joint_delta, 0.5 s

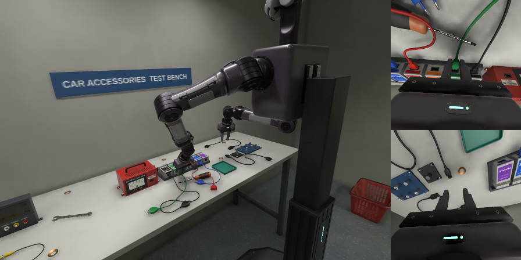R joints 13 3 -21 91 -27 -91 64, 519 -87 153, 23 -6 -97, 26 97 0, 34. L joints 57 57 -107 91 -19 -30 111, 485 302 42, 44 2 -90, -4 100 0, 18. Torso joints 944. Base. Camera -402 769 610, 80 -53 -29, -57 -82 -5

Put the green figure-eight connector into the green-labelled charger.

L501494506492491501507482 B500500500
